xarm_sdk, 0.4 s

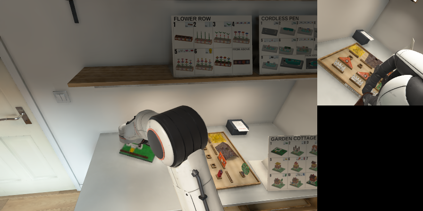R 608 58 145, 11 -25 -96, 21 -94 26, 0, tips 24 71 171, 32 88 176, 7 45 138, -13 47 96, -28 49 86. Base. Camera 31 150 823, 84 -7 -54, -9 -100 0
arm.set_servo_cartesian([608.0, 58.2, 144.8, 164.6, -2.7, 13.2])
arm.set_gripper_position(0)
arm.move_thumb(23.7, 71.3, 171.1)
arm.move_index(32.0, 88.2, 176.4)
arm.move_middle(7.0, 45.0, 137.9)
arm.move_ring(-12.7, 47.2, 95.6)
arm.move_little(-27.8, 48.8, 85.7)
base.move(0.0, 0.0, 0.0)

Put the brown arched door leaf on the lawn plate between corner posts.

arm.set_servo_cartesian([661.1, 142.2, 156.2, 165.4, -3.7, 27.2])
arm.move_thumb(15.4, 83.7, 164.6)
arm.move_index(30.6, 79.8, 173.7)
arm.move_middle(7.6, 40.1, 131.2)
arm.move_ring(-13.5, 46.6, 94.7)
arm.move_little(-26.9, 49.0, 86.0)
base.move(0.0, -0.1, 0.0)
